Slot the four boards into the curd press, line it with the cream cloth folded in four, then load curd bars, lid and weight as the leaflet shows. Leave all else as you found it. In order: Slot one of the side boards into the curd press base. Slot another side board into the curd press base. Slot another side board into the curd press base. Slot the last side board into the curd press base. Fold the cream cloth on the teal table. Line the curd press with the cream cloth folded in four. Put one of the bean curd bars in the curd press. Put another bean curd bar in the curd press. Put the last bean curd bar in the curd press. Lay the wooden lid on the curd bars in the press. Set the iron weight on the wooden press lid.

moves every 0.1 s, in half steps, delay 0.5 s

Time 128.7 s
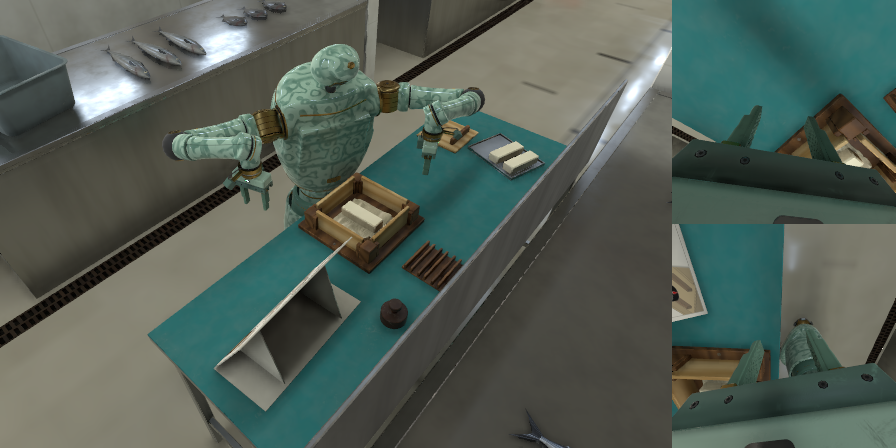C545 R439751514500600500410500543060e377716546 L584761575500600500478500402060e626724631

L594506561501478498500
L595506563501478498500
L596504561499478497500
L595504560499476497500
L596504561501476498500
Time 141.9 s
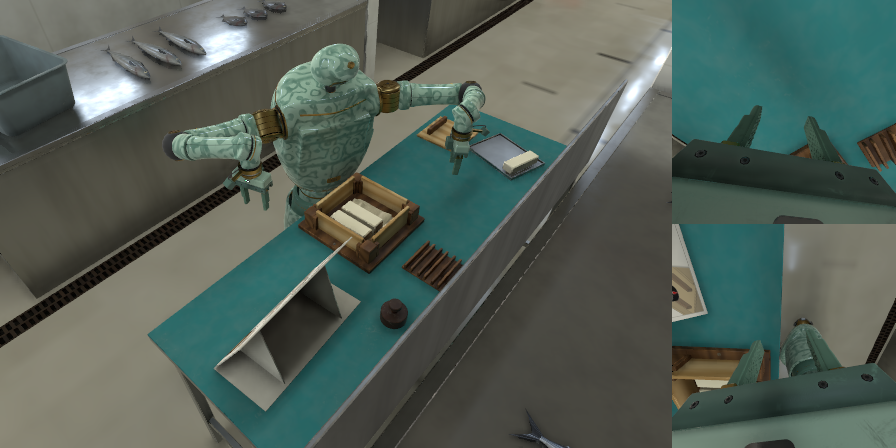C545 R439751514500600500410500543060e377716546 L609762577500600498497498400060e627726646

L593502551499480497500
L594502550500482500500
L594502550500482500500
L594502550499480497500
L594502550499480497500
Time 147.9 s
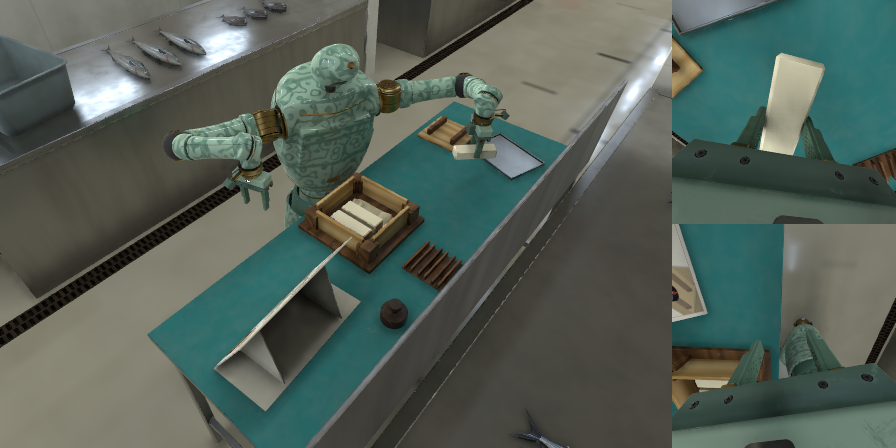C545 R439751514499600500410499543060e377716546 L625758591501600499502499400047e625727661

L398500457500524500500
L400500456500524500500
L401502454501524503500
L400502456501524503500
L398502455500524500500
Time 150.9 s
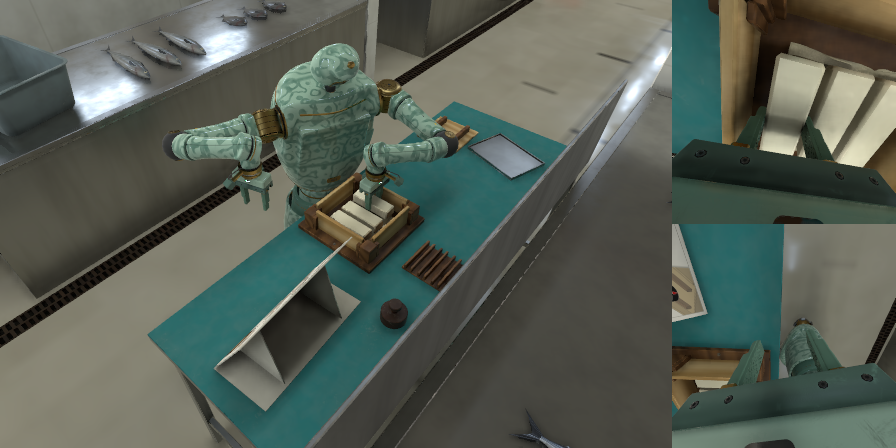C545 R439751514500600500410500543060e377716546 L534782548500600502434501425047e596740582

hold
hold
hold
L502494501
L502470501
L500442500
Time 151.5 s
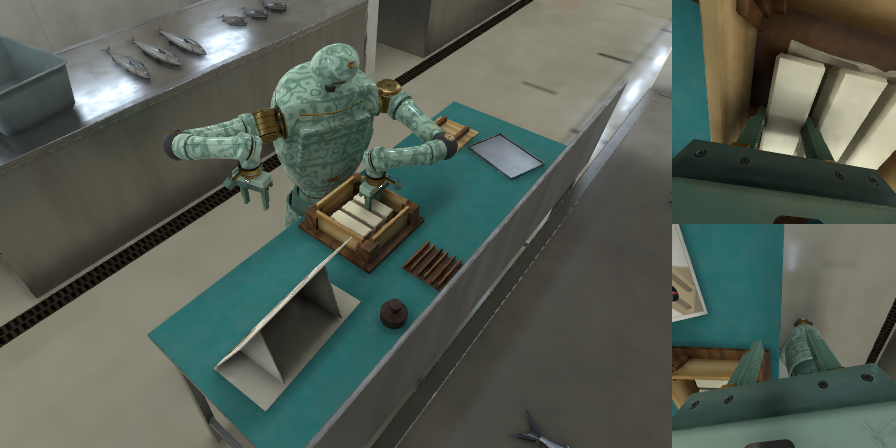C545 R439751514500600500410500543060e377716546 L533786548500600502434501425049e596743582

L500420500
L503408502500502500497
L518408510500504500500
L536418518501510498497
L565450530500518500500
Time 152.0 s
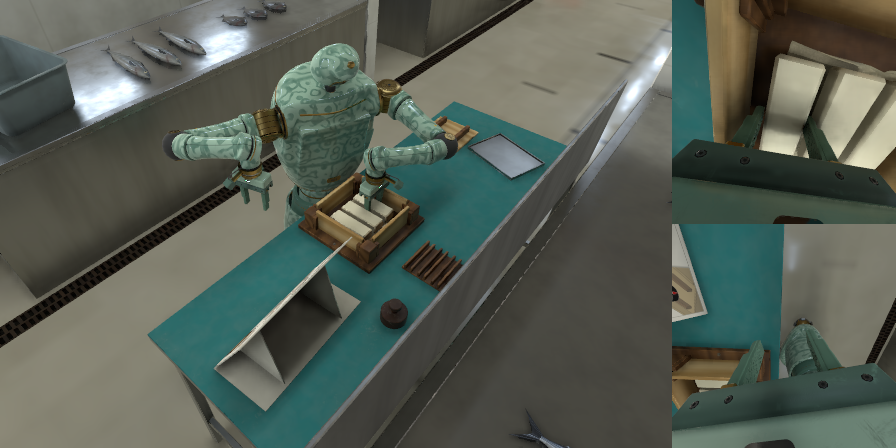C545 R439751514500600500410500543060e377716546 L534784548500600502434501425054e596742582

L589480539500524500497e570488567
L600496544500526500500
L601498547500526500500
L599498546500526500500
L599498546500528500500
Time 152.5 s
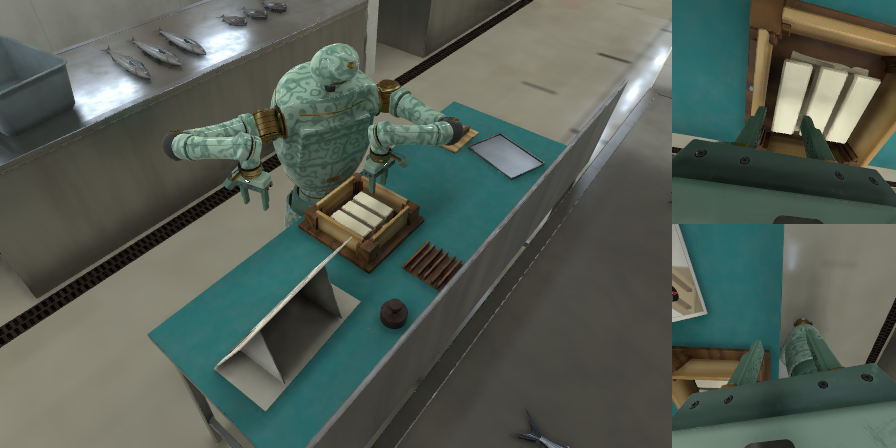C545 R439751514500600500410500543060e377716546 L538761550500600502431501427049e599725583

L600500544500528500500
L600500544500528500497
L600498549500528500500
L597498554497528501500
L593500559498528499500
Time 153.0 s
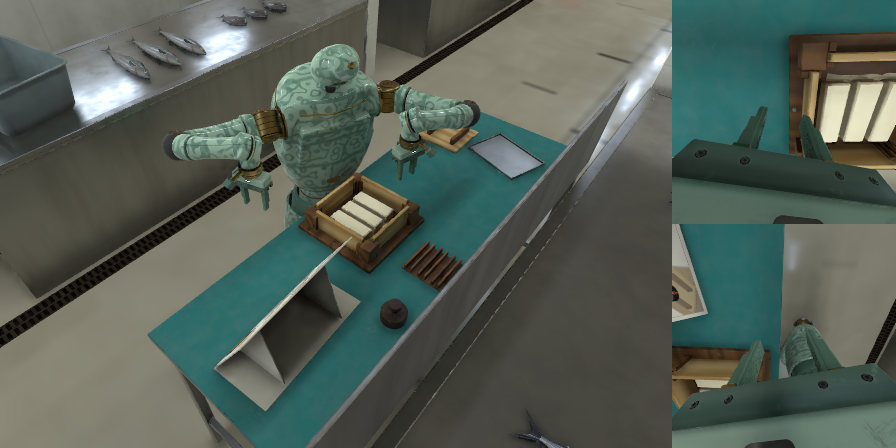C545 R439751514500600500410500543060e377716546 L563758561500600501416500446046e617723606

L590502564500528500500
L582502571500530500500
L576504576498530499500
L569504583498532499500
L565506590501534498500
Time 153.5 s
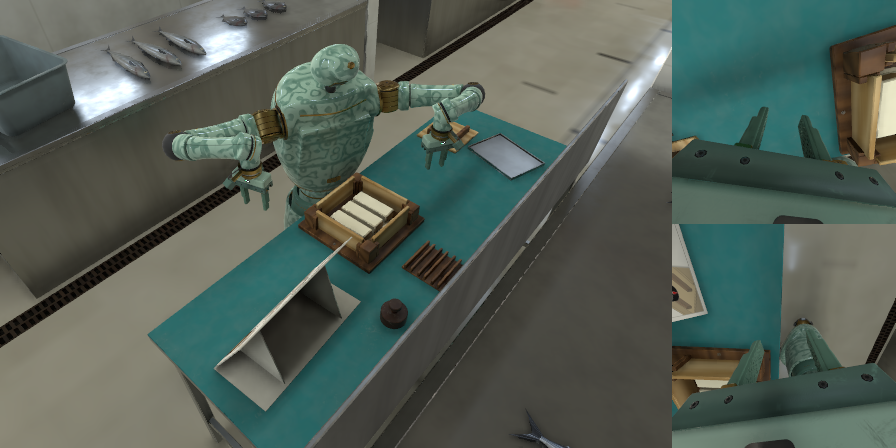C545 R439751514500600500410500543060e377716546 L591758574499600499405499470043e626722635

L557506594501534498500
L547506598499532497500
L539508602499532497500
L532510606501532498500
L526510607501532498500
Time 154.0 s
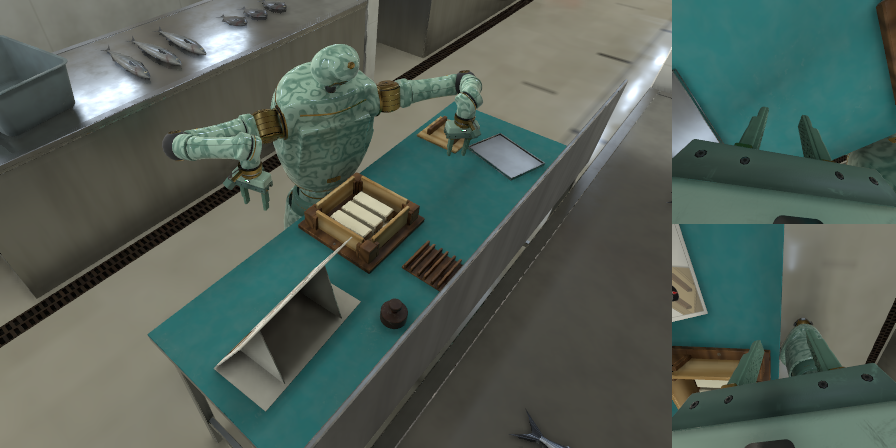C545 R439751514500600500410500543060e377716546 L613759594499600498400499498043e624725663

L522508607501532498500e433504578
L520508608501530498500e427500571
L520510608500530500500e423494566
L520510608500532500500e425490557
L520514606501532498500e430488546
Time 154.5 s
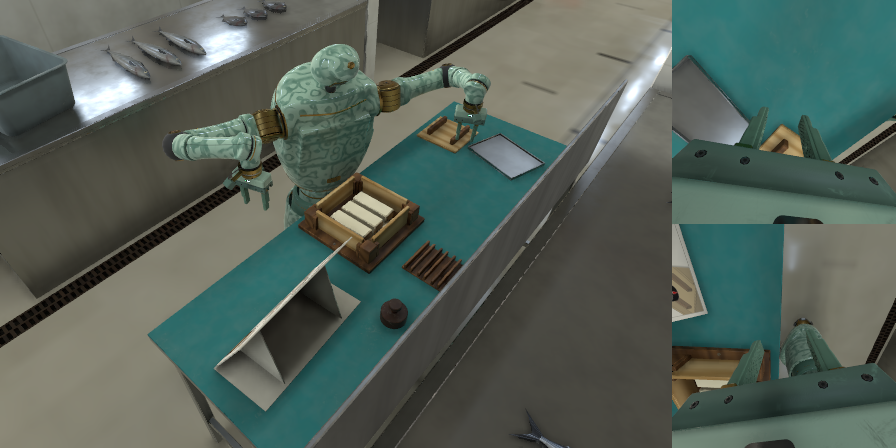C545 R439751514500600500410500543060e377716546 L625761621500600498404500528043e612730689

L515528588501526498500
L512542564501518498500
L506552533
L501554513
L499534502
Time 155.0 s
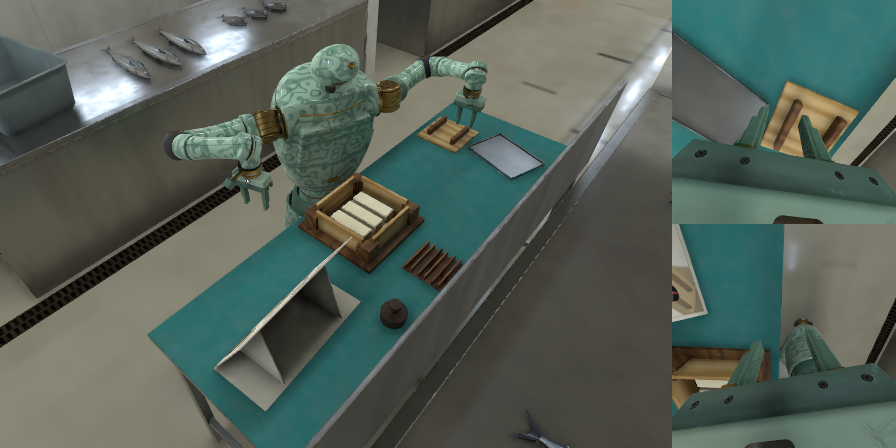C545 R439751514500600500410500543060e377716546 L631764650499600498417501555043e592730708

L500510500e501510498
L500500500
hold
L500502500
L502516501
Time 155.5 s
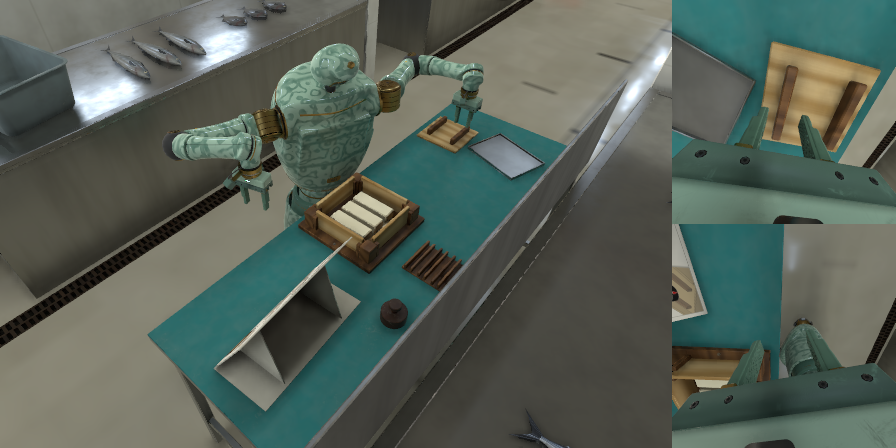C545 R439751515500600500410500543060e377716546 L633775665500600498425501566043e581733714

L503532502
L504542505
L502546504501500498500e497524498
L503544502e496526499
L503538502e499518497
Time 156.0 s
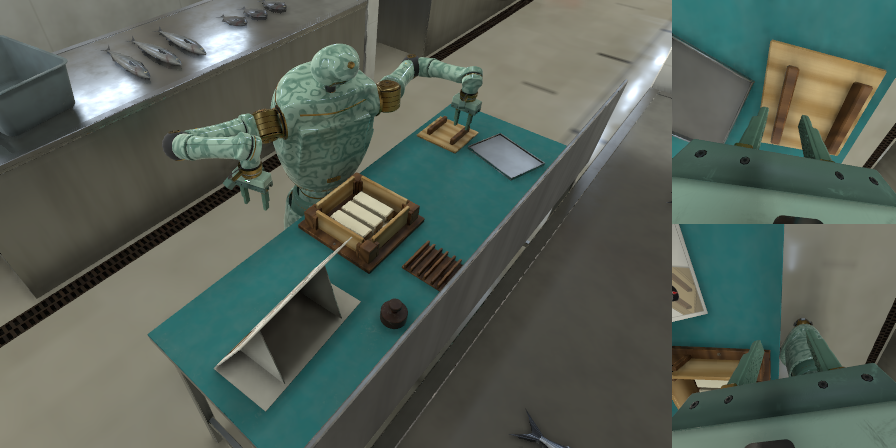C545 R439751514500600500410500543060e377716546 L633777665500600499425501566043e581734714

L502522504e498510499
hold
hold
hold
L500500500500500500460
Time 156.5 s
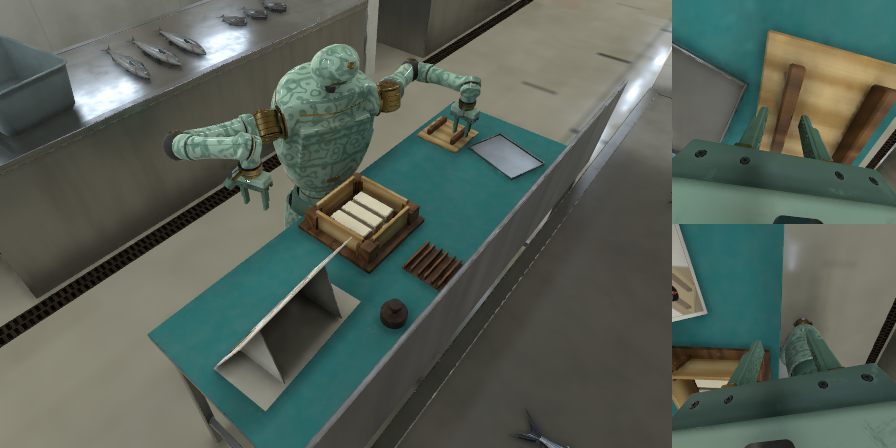C545 R439751514500600500410500543060e377716546 L634788665500600499425501566043e580739714

L500500500500500500460
L500500500500500500460
L500498500500500500482
L500494500
L500470500
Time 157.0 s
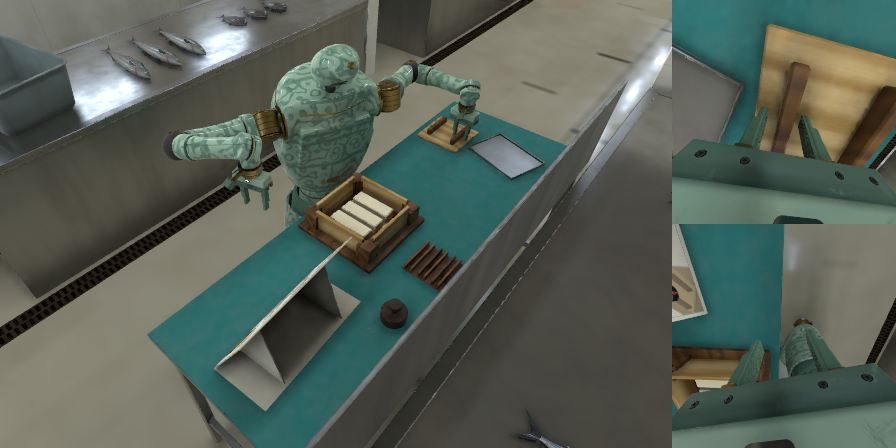C545 R439751514500600500410500543060e377716546 L635791666501600499425501566043e580740714

L499442502
L499416502e510464500
L498404499e510458500
L499400497e516450494
L498406489503498499500e517452492
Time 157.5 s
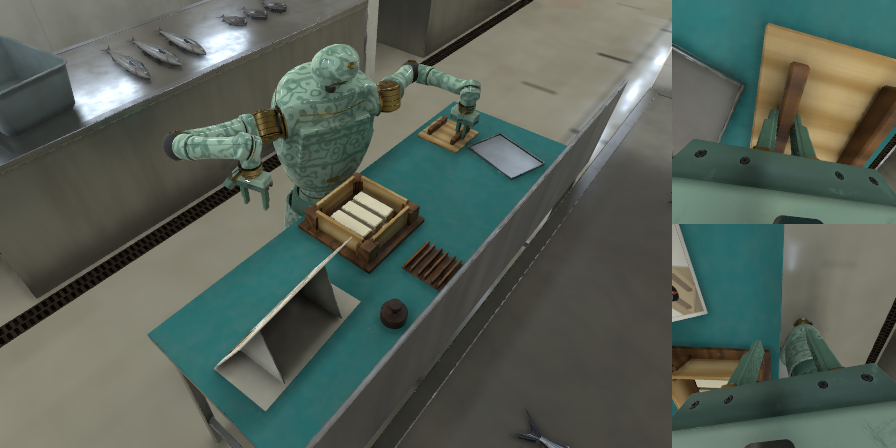C545 R439751514499600500410500543060e377716546 L635791666501600500425501566018e580740714

L492426456501488498500
L484454424500478500500
L483478404502474501500
L482490396502472501500
L480494392500470500500
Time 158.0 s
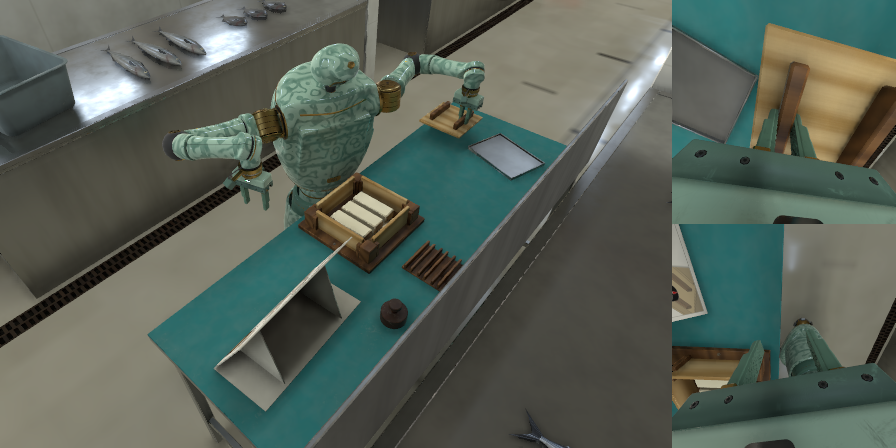C545 R439751515499600500410500543060e377716546 L635769665501600499425501566018e582730714

L478496393499470502500
L478496393499470502500
L477496392500470500500
L473496394500470500500
L467496395499468502500
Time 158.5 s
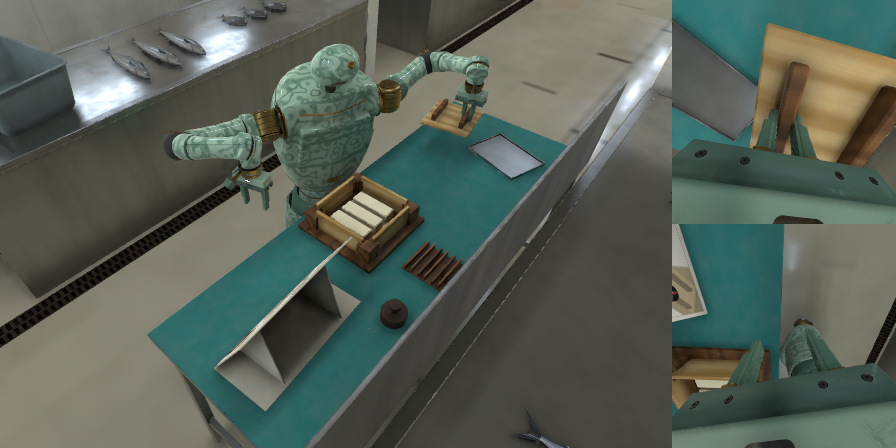C545 R439751514499600500410500543060e377716546 L631758645501600500413501550018e597726705

L458496399499468502500
L451496401500468500500
L442496407500468500500
L434498412500468500500e525488403
L425498418499468502500
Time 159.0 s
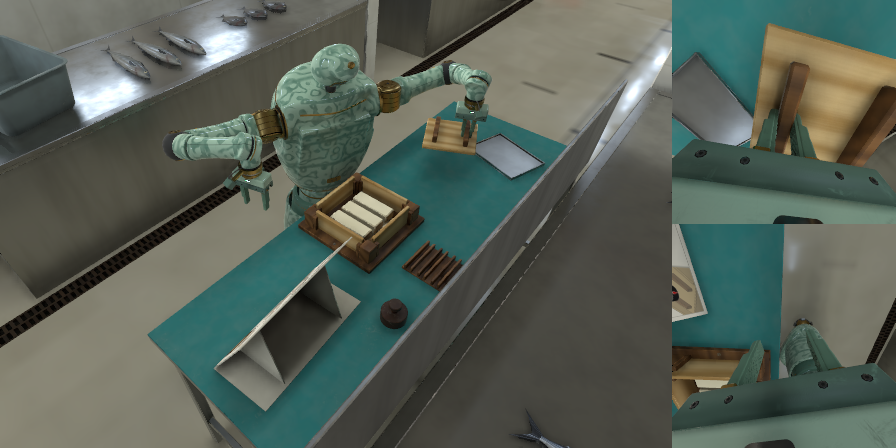C545 R439751514499600500410500543060e377716546 L625757616502600500403501523018e616727684

L421498424499470502500
L415500433499472502500
L409500438498472499500
L403500443498474499500
L401500450499474502500
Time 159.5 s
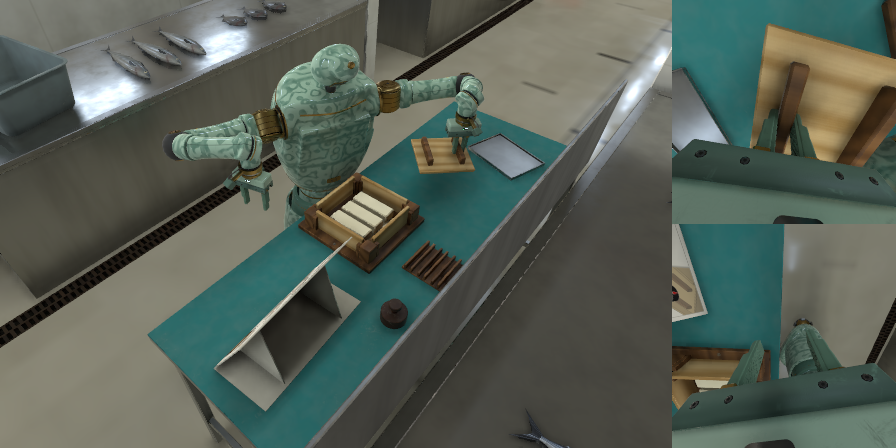C545 R439751514499600500410499543060e377716546 L610757589502600500400502492018e626725656

L401502454499474502500
L400502456499474502500
L397502456499474502500e454504401
L397500456499474502500e446496405
L397500456497474501500e438498409
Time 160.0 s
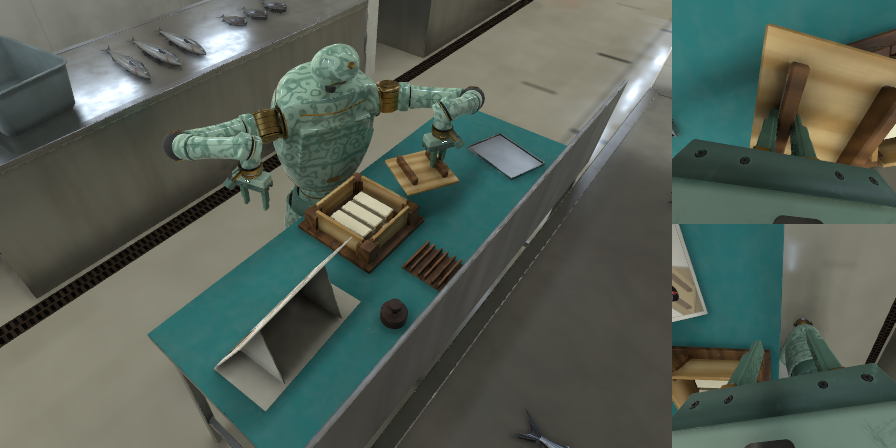C545 R439751514499600500410499543060e377716546 L587757571502600500406502465018e625725628

L398502455497474501500e434494416
L400504456499474502500e428498422
L406508457499474502500
L434524472497482501500
L469538486
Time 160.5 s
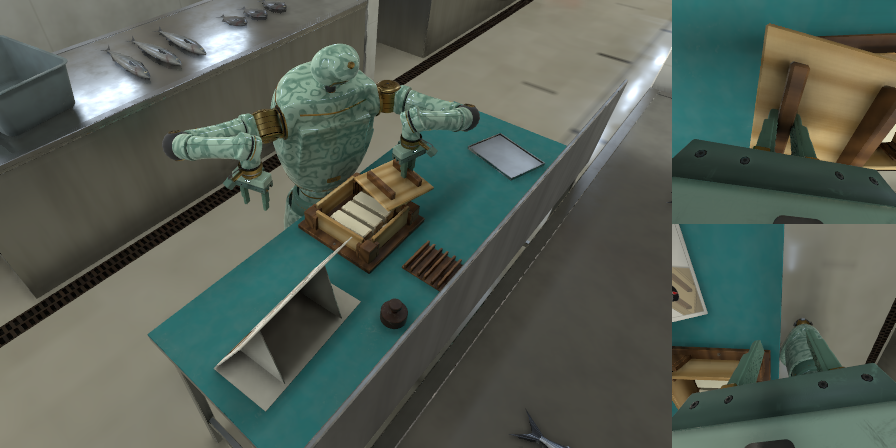C545 R439751514499600500410499543060e377716546 L559758559502600501418502442018e614726600

L489528495
hold
hold
hold
L499512494496500502500
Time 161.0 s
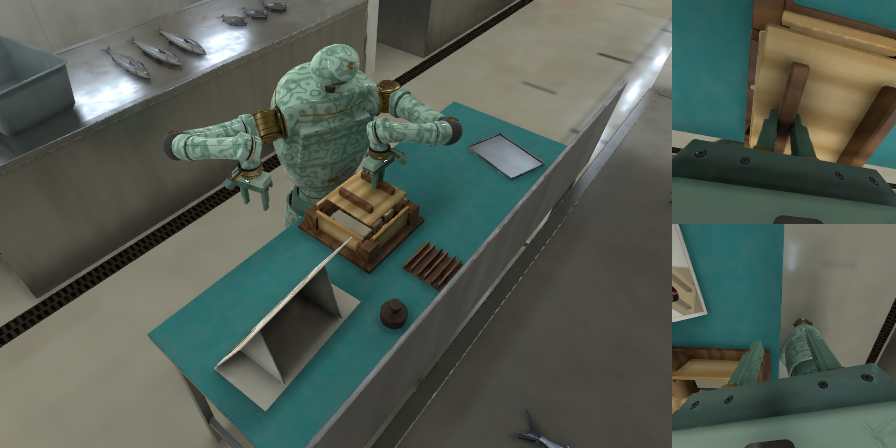C545 R438751514500600500410500543060e377716546 L535761549502600501433502426018e596727581

L495528489496498502500
L495534494
L497532498
L499530502
L502526501497500501500
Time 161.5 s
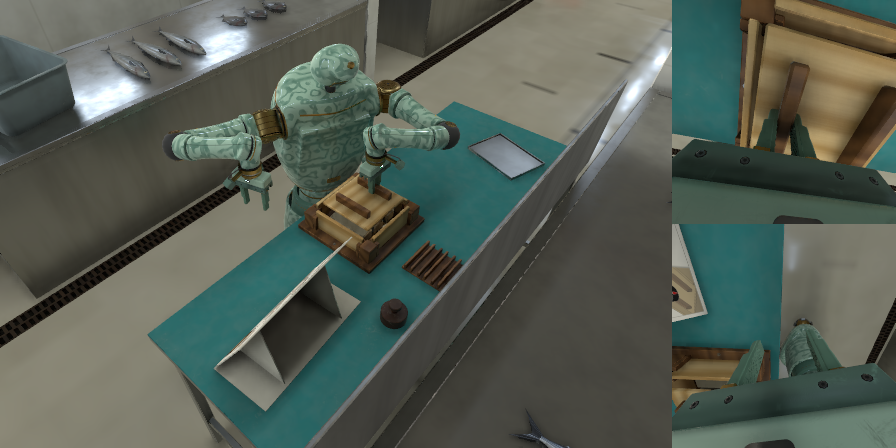C545 R439751514500600500410500543060e377716546 L533765548501600500433501425018e595730580

L501516503
L499504502
hold
hold
L500498500500500500518
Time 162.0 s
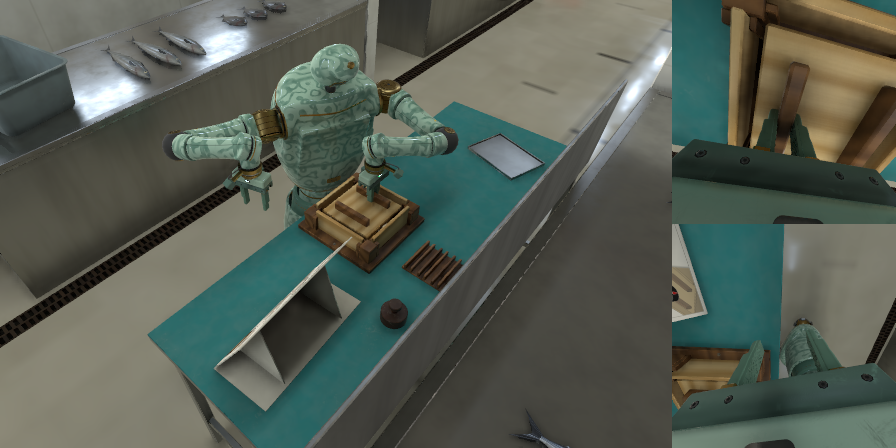C545 R439751514500600500410500543060e377716546 L533774546501600499434500425018e595736580

hold
hold
hold
L499484502
L499458502
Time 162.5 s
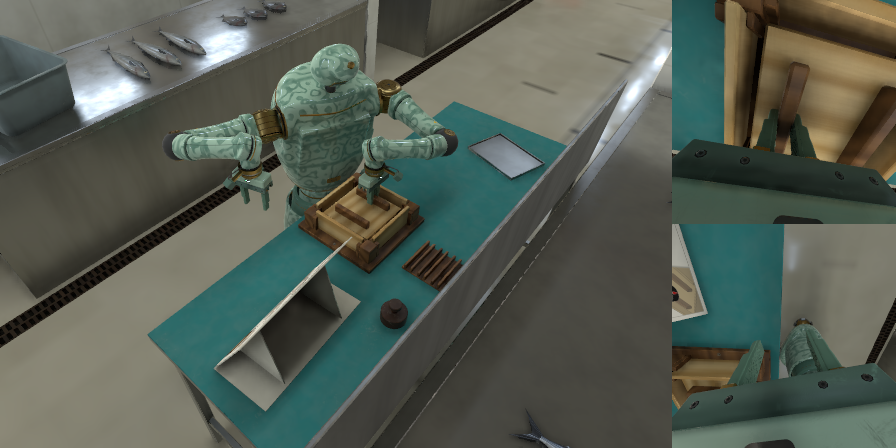C545 R439751514500600500410500543060e377716546 L533776547501600498434499425018e595738580

L504432501500500500526
L512416501
L537424503502496501500
L573450504502490501500
L599474504500486500500
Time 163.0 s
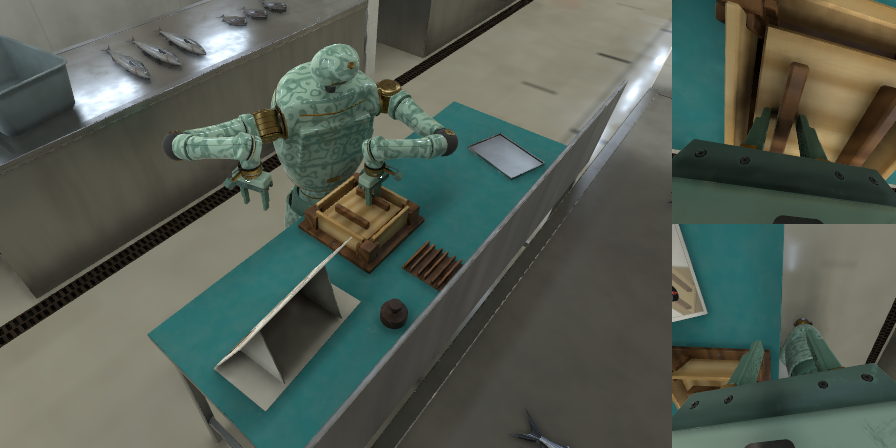C545 R439751514500600500410500543060e377716546 L533775546501600498434499425036e595737580

L608486506500486500500
L608490506501486498500e555496562
L607490503501486498500
L607490503500486500500
L607490503500486500500
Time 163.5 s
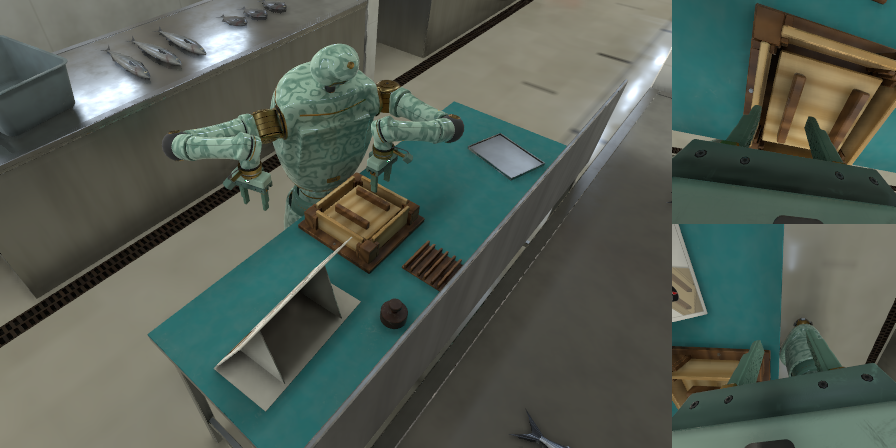C545 R438751514500600500410500543060e377716546 L541757547500600499437499422062e600724584

L609490504500486500500
L609490504498486499500
L607490503498486499500
L607490503501486498500
L607490503501486498500
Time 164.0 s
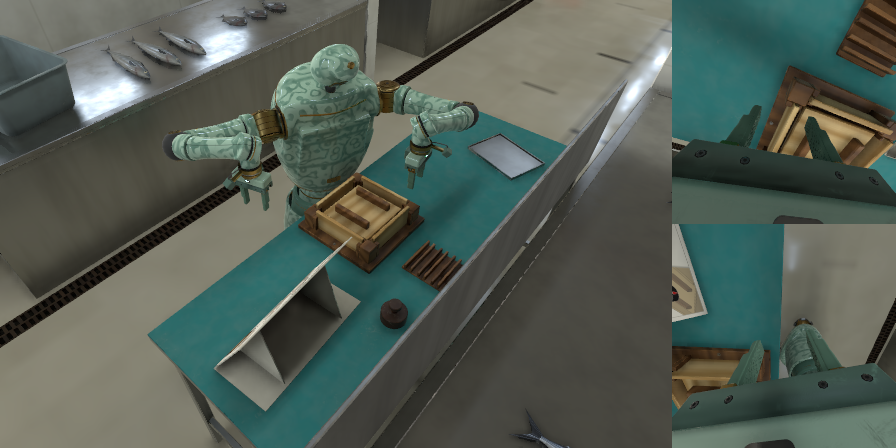C545 R439751514500600500410500543060e377716546 L570754547500600499448499415062e614722601

L608490501498486499500
L608490501498486499500
L607490503500486500500
L607490503501486498500
L608490501499486497500
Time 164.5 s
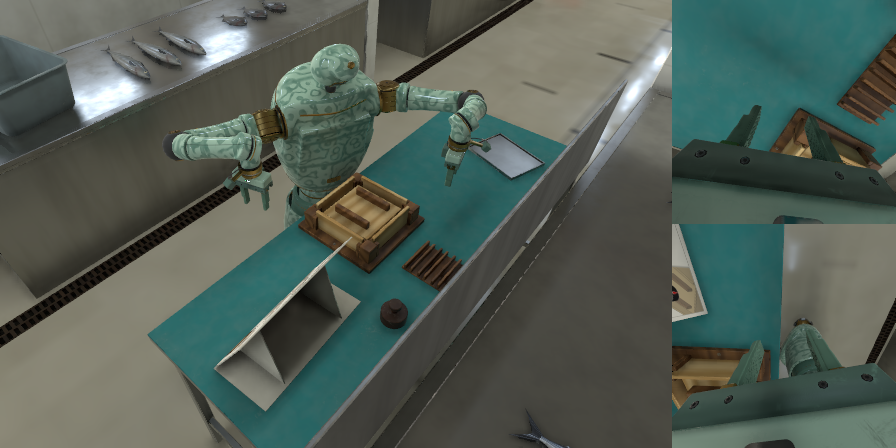C545 R439751514500600500410500543060e377716546 L597752548500600499458499409062e621719615

L599490500498488499500
L582492500498490499500
L553494500499492497500
L523496499
hold
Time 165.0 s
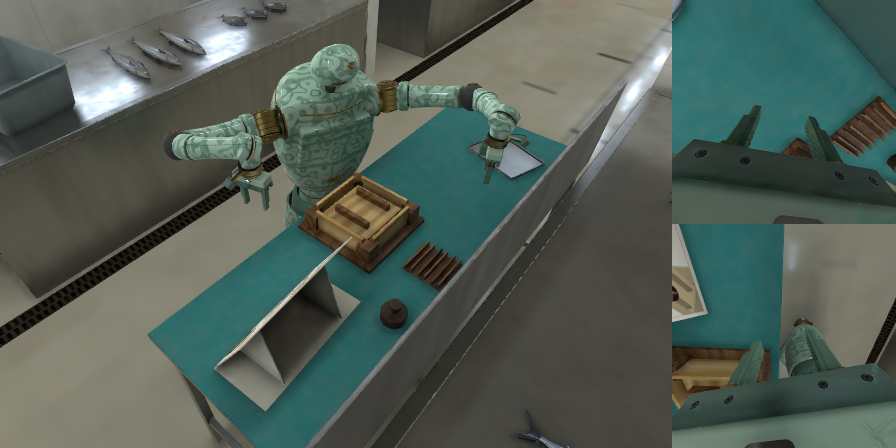C545 R439751514500600500410500543060e377716546 L630750549499600500472499404062e622715619

hold
L500500500
hold
B501499500
B502495500
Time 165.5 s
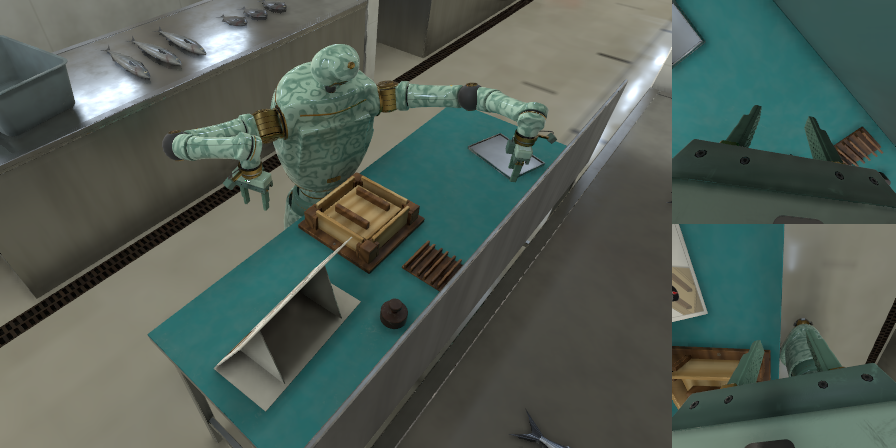C545 R439751514500600500410500543060e377716546 L648748549499600499480499402062e619712614

B504489500
B506483500
B509478500
B511473500
B513468500
B515463500
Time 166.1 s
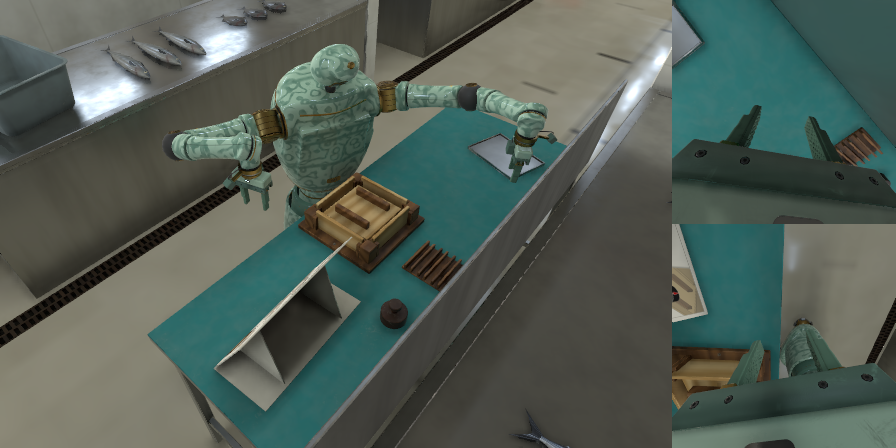C545 R438751514499600500410500543060e376716545 L648748549500600499480499402062e619712613

B516459501
B518455501
B519451500
B521448500
B522445500
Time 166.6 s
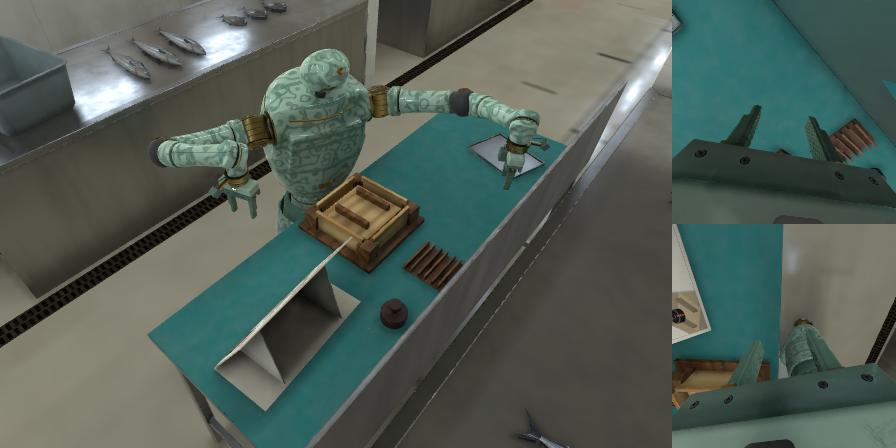C545 R429751504499600500410499543060e367716535 L638748539500600499480499402062e609712603

B523443500
B523441501
B524440501
B524439500
B524439500
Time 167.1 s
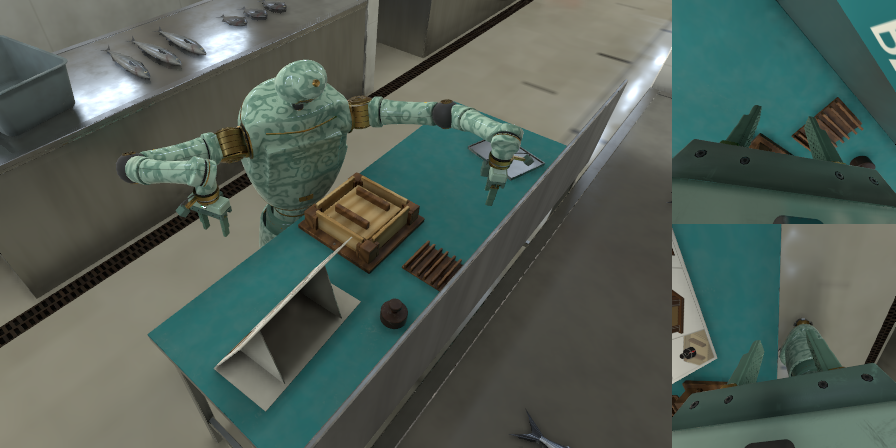C545 R410751484499600500410500543060e348716516 L620748519500600499480499402062e591712583

B524439500
B524440500
B523442500
B522444501
B522446501
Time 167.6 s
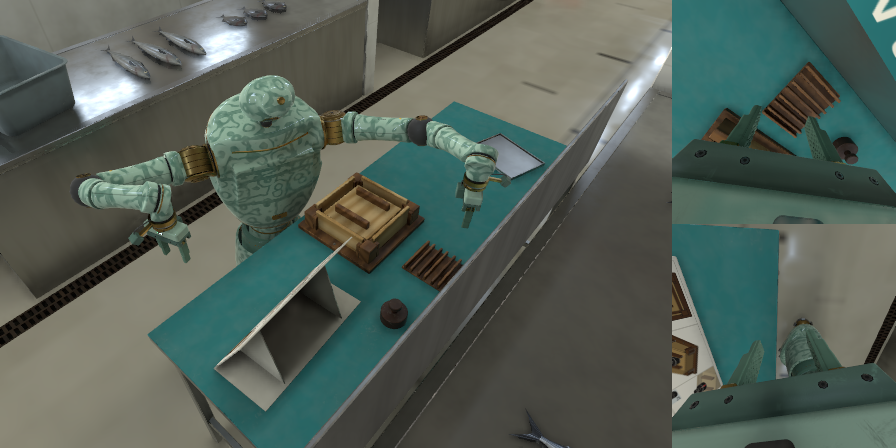C545 R387751459500600500409500543060e325716490 L596748494500600499480499402062e567712558

B521448500
B519452500
B517457500
B515461500
B514465500
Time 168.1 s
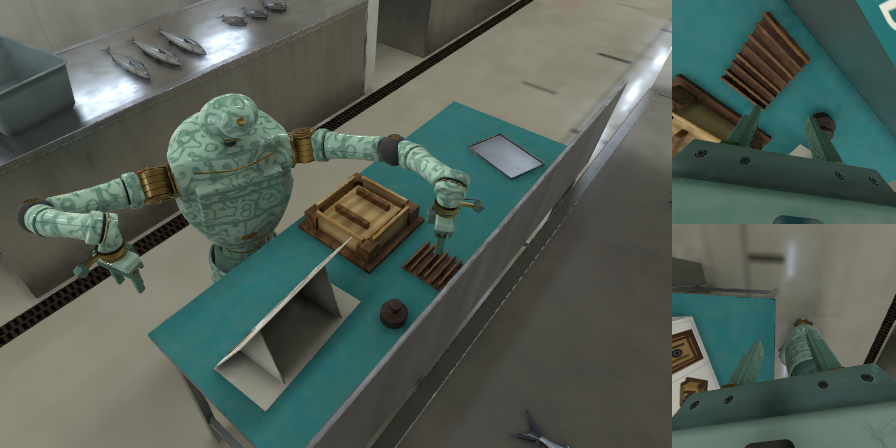C545 R363751433500600500409500542060e301716465 L572748469500600499480499402062e543712533

B512470500
B510475500
B508480500
B506486501
B503491500
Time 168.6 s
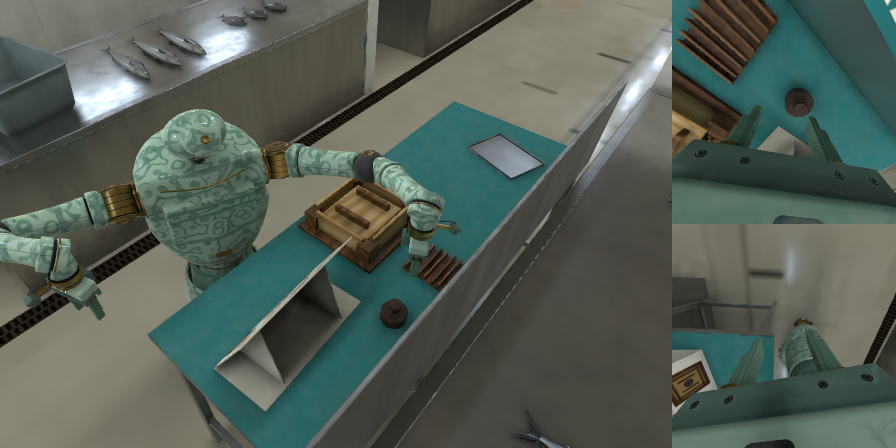C545 R344751414500600500409500542060e283716445 L554748449500600499480499402062e524712514

hold
hold
hold
hold
hold
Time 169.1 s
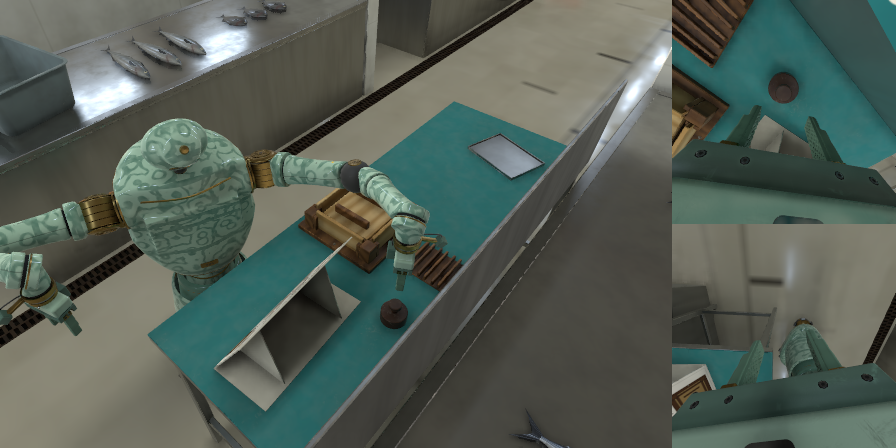C545 R335751403500600500409500542060e273716435 L544748439500600499480499402062e515712504

hold
hold
L499520502
L499540502
L501550503
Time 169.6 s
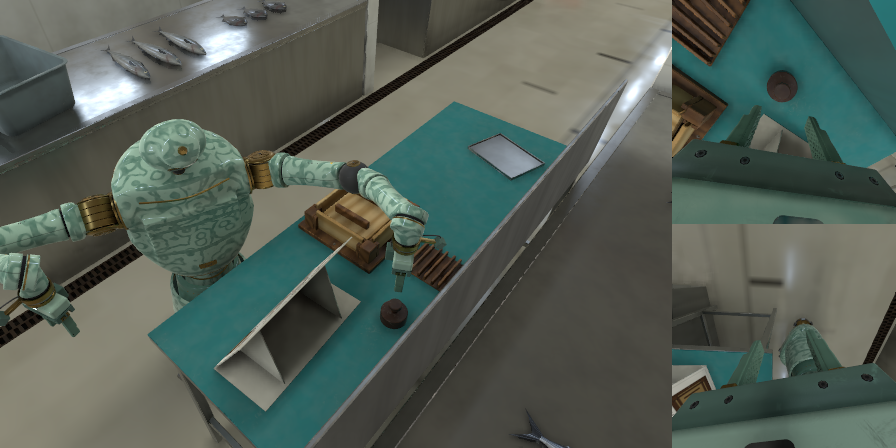C545 R334751403500600500409500542060e273716435 L544748439500600499480499402062e514712503

L501552503
L498552503
L499552504
L501554503
L499554502
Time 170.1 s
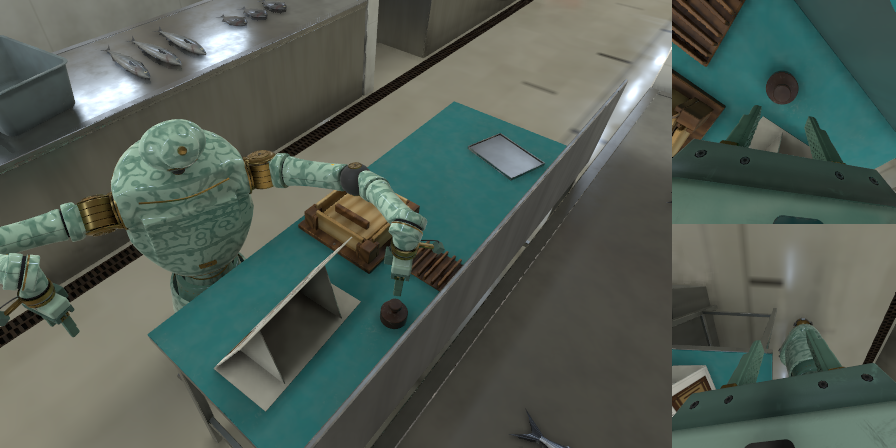C545 R334751403500600500409500542060e272716435 L544752439500600499480499402062e515715504

L499552502
L501552503
L501550503
L501544503
L499526502
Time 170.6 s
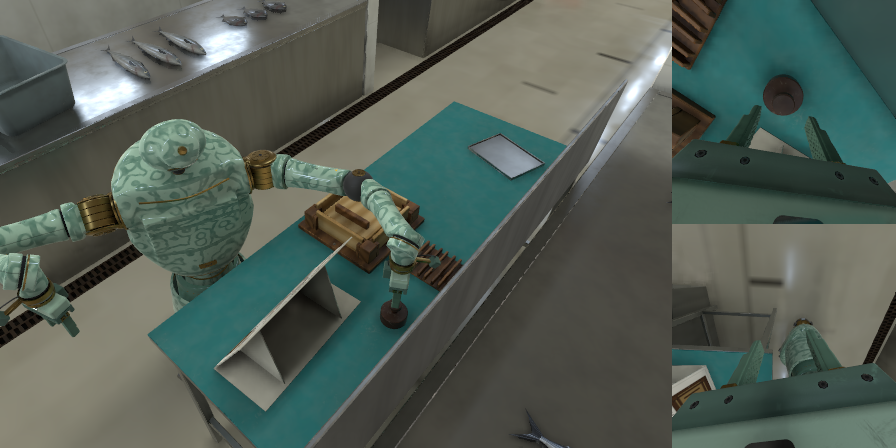C545 R334751403500600500409500542060e272716435 L544769440500600499480499402062e518723507

hold
hold
hold
L500500500499500497460
L500500500499500497460
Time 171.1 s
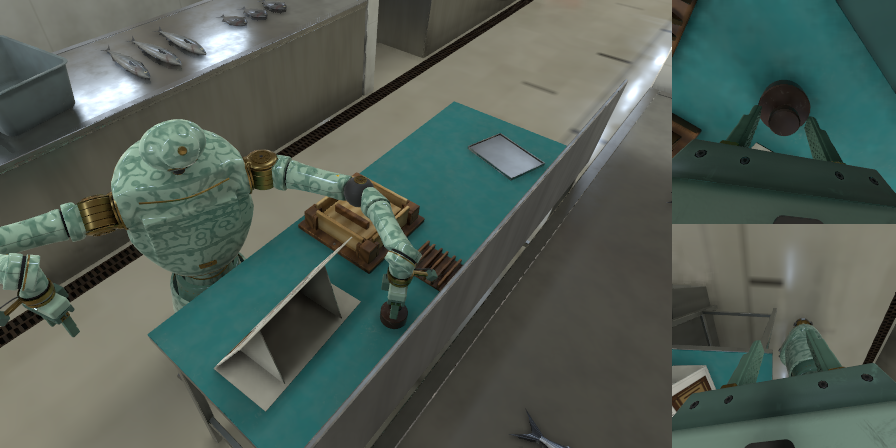C545 R334751403500600500409500542060e272716435 L544782440500600499480499402062e518730508

L499498502500500500460
L499498502500500500490
L499492502500500500490
L499470502500500500490
L499438502
L497404501
